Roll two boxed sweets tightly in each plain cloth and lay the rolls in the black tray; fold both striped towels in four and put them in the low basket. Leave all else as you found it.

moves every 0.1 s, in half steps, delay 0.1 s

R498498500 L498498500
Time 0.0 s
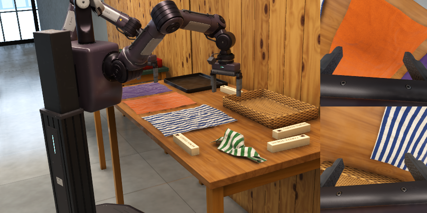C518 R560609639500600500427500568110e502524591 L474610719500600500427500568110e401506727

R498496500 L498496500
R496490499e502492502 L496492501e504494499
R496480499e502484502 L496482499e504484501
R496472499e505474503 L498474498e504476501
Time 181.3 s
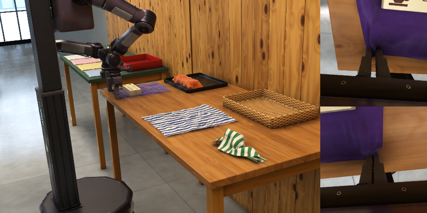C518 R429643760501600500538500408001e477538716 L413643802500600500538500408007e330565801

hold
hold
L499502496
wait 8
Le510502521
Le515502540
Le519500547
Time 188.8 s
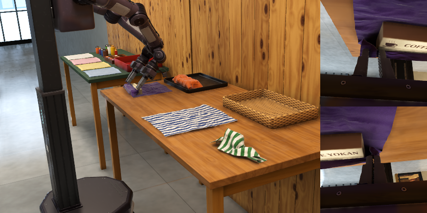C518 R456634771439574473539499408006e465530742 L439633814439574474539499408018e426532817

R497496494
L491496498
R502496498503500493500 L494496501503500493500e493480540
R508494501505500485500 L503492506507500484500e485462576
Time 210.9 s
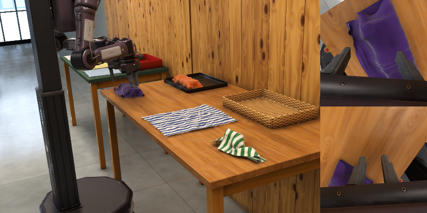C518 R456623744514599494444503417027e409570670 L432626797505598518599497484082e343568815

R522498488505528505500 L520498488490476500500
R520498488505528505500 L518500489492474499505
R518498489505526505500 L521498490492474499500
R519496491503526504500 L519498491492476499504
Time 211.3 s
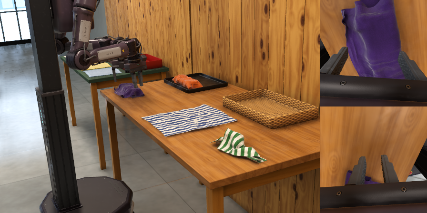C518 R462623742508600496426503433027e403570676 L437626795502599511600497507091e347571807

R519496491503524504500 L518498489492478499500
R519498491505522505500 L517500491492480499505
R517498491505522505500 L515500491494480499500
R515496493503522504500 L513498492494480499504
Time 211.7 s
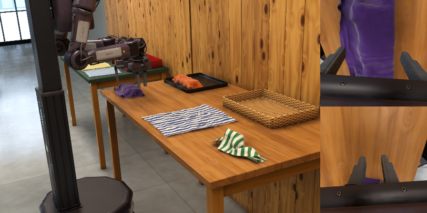C518 R466623740503600498416502446027e399571682 L441626793501600505598498522100e351573800

R513496494502518502500 L513498492494482501500
R511498494503516504500 L511500494494484501500
R507498495 L507500495
R502498498500504500500
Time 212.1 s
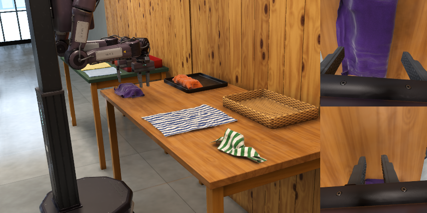C518 R469622738500600500408500460027e397571687 L445626792500600500593500536104e355573796

L498498498500498500500
L498498500
hold
hold
L498498500
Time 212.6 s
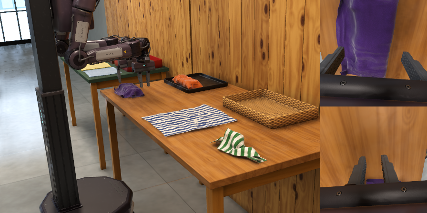C518 R470622738500600500408500461027e397571688 L445626792500600500593500537104e355573796

R498500500 L498498502
hold
R498498500
R498498500
hold
L498506500
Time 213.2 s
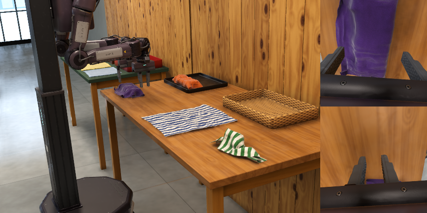C518 R470622738500600500408500461027e397571688 L445626792500600500593500537104e355573796

L496520499
L496532499
L496538499
L496534499
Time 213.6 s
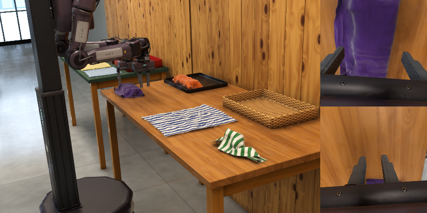C518 R470622738500600500408500461027e397571688 L444629792500600500593500537104e355573795

L496528499
L498524500
L500522500
L498520498
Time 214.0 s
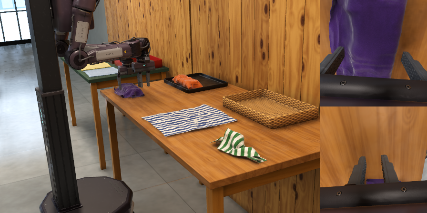C518 R470622738500600500408500461027e397571688 L444637792500600500593500537104e355574793

L498516500
L498510500
L498504500
hold
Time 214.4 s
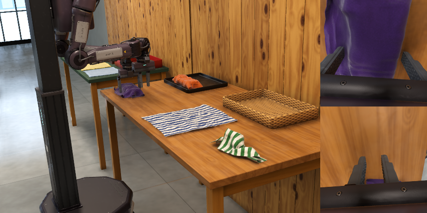C518 R470622738500600500408500461027e397571688 L444641792500600500593500537104e355574792

hold
hold
L500498500500500500497
L502498502
hold
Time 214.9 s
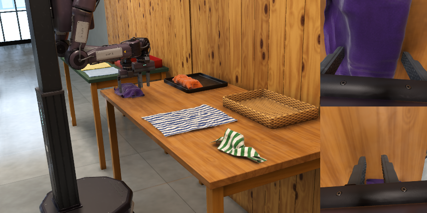C518 R470622738500600500408500461027e397571688 L444641792500600500593500537104e355574792

L502500500
L502500500500500498497
hold
L500498500500502500497
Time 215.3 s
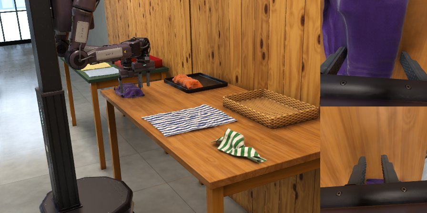C518 R470622738500600500408500461027e397571688 L445642792500600500593500537098e356574791

hold
L500498500500500500497
L500500500
L500500500500500500497
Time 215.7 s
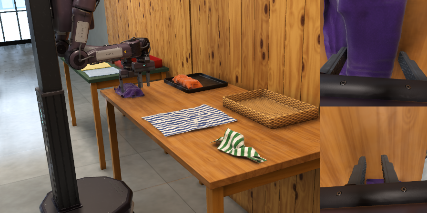C518 R470622738500600500408500461027e397571688 L445641792500600500593500537092e356574791

L500498500
L500498500500500500497
hold
L498500500500500500497
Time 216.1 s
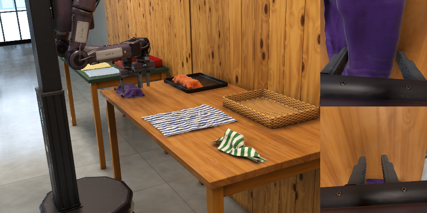C518 R470622738500600500408500461027e397571688 L446641792500600500593500537086e356574791

hold
L498498498500500500497
hold
L498498500500500500497
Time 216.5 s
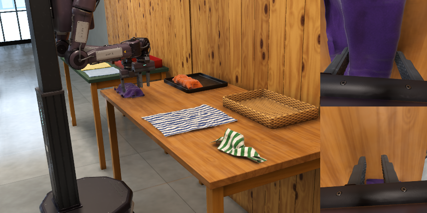C518 R470622738500600500408500461027e397571688 L446641792500600500593500537080e357574791

hold
L498500500500500498497
L498500498
L498498498502500500497
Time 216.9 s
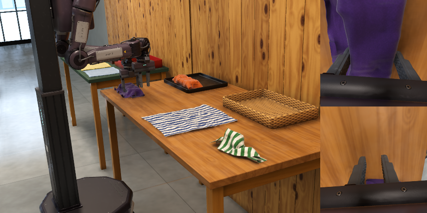C518 R470622738500600500408500461027e397571688 L446641793500600500593500537074e356574791

hold
L500500500500500500497
hold
L498498500500500500497
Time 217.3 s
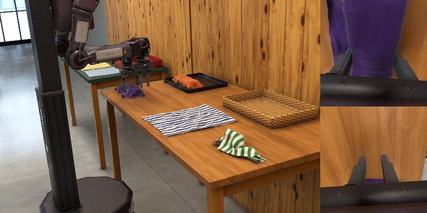C518 R470622738500600500408500461027e397571688 L446641792500600500593500537068e356574792

hold
hold
hold
L500500498500500500497
hold
L498498500
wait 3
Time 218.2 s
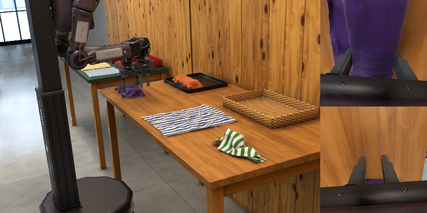C518 R470622738500600500408500461027e397571688 L446641792500600500593500537067e356574792

L500488500
L500476502
L500466502500500500497
L500460502
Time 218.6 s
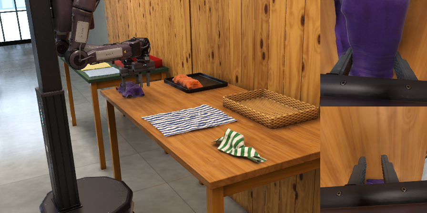C518 R470622738500600500408500461027e397571688 L446639793500600500593500537067e356574792

L503460504
L503464508
L506466513
L508468523
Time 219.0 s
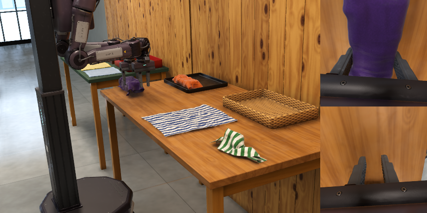C518 R470622738500600500408500461027e397571688 L446632794500600500593500537067e356574794

L510468535
L512468545
L514470552
L516474556
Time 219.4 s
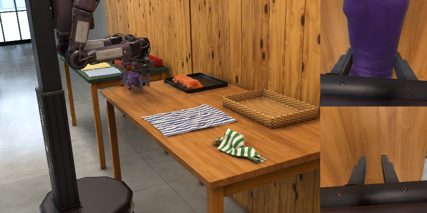C518 R470622738500600500408500461027e397571688 L450624803500600500593500537067e359574795

L514480554
L514484552
L513490548502498498500
L513494547
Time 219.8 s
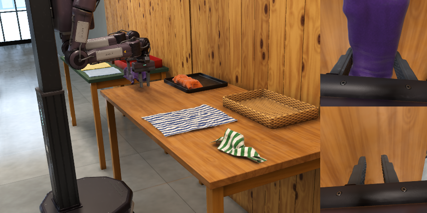C518 R470622738500600500408500461027e397571688 L453621815500600500593500537067e364574795

L513496547503496495500
L513496547505494493500
L512494545504492491500
L512496543504492491500
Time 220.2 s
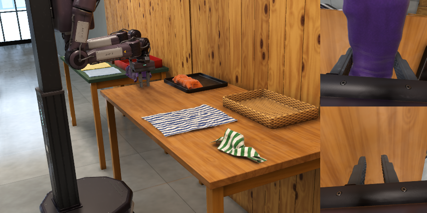C518 R470622738500600500408500461027e397571688 L456621825504600503591495540067e368574796

L512496543504492491500
L511494541504492491500
L508494535504494491500
L507496527503494493500
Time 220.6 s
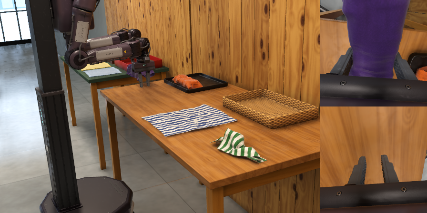C518 R470622738500600500408500461027e397571688 L459620835511599506588488545067e370574797

L503496516
hold
hold
hold
hold
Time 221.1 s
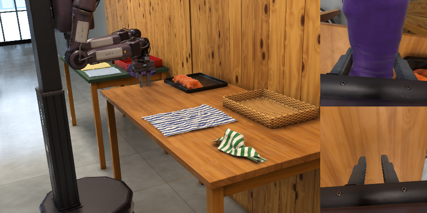C518 R470622738500600500408500461027e397571688 L460620838512599507587486547067e371574797

hold
hold
L498496498
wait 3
B501499500
B502498500
B503497499
B504496498
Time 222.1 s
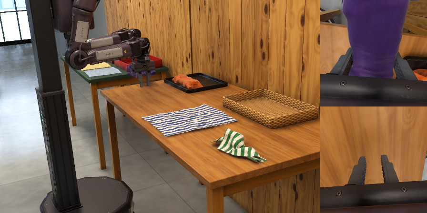C518 R470622738500600500408500461027e398571687 L460620838512599507587486547067e371574797

B505495498
B505494499
B506493499
B506493498
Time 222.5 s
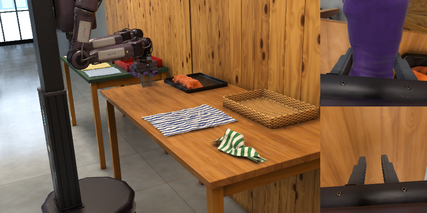C518 R473622737500600500408500461027e400571686 L463620836512599507587486547067e374574796

B507493498
B507492498
B507492498
B506493498
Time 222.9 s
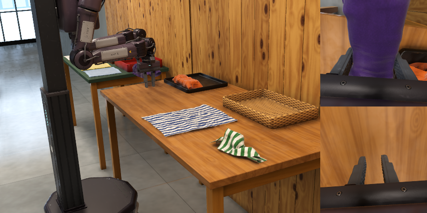C518 R477622735500600500408500462027e404571685 L468620834512599507587486546067e379574794

B506493498
B506493498
B506494499
B505495499
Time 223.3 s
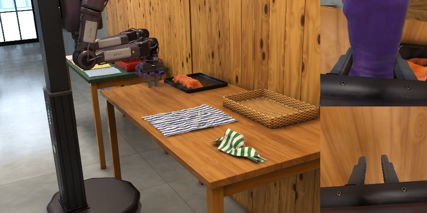C518 R480622733500600500407500462027e408571683 L472620832512599507588486546067e383574793

B504496499
B503497499
B502498499
hold
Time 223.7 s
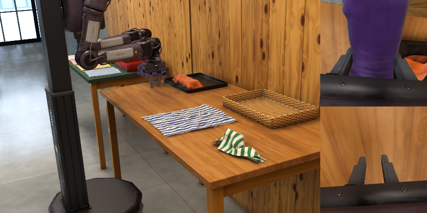C518 R484622732500600500407500462027e410571682 L476620831512599507588486545067e386574792

B500499500
B501499500
B502498500
B503497499
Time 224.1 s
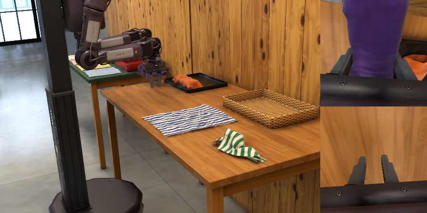C518 R484622731500600500407500462027e410571682 L476620831513599507588486545067e386574792

B504495499
B505494498
B505494498
B506494498
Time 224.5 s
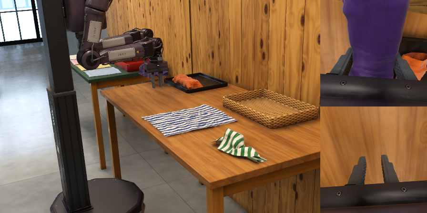C518 R486622730500600500407500463027e413571681 L478620830513599506588486545067e389574791

B506493499
B507493498
B507493498
B507492498
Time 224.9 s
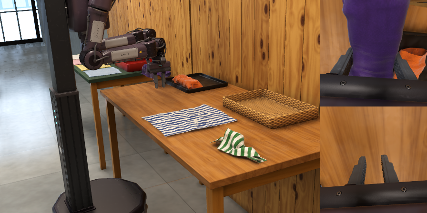C518 R490622728500600500407500463027e416571679 L483620828513599506588486545067e393574790

B506492498
B506493498
B506494498
B505494499
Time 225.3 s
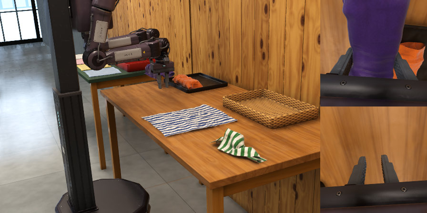C518 R494622726500600500407500464027e420571678 L488620825513599506589486544067e397574788

B504495499
B504496499
B503497499
hold
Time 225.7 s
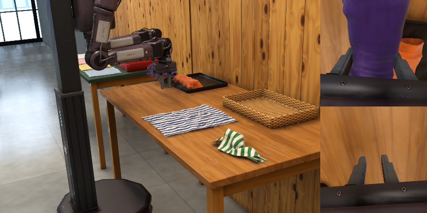C518 R497622724500600500407500464027e423571676 L491620824513599506589486544067e400574787

B501499500
L496496499
B501499500
B502498499
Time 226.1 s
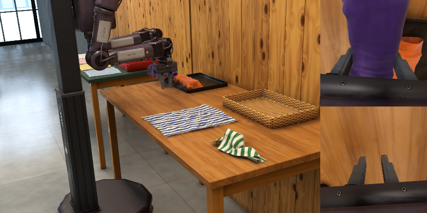C518 R498622724500600500407500464027e423571676 L492620823513599506589486544067e401574787

B504496499
B505495499
B505494498
B505494498
